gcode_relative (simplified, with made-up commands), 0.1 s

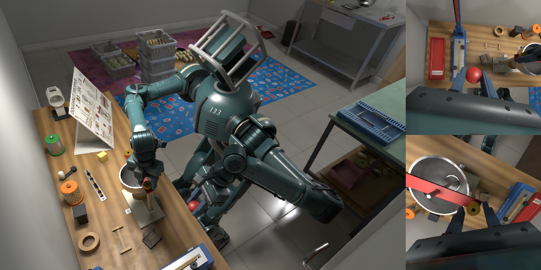R 442 129 1037, -1 0 -100, -58 81 0, 42. L 375 322 1106, 48 -10 -87, -19 -98 1, 32. Base. Camera 630 653 1790, -45 -58 -68, -83 55 8

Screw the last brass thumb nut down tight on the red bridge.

T1 G91 G1 X0.0 Y0.0 Z0.0 A0.0 B0.0 C0.0 S1.6
T2 G91 G1 X0.0 Y0.0 Z0.0 A0.0 B0.0 C0.0 S0.0
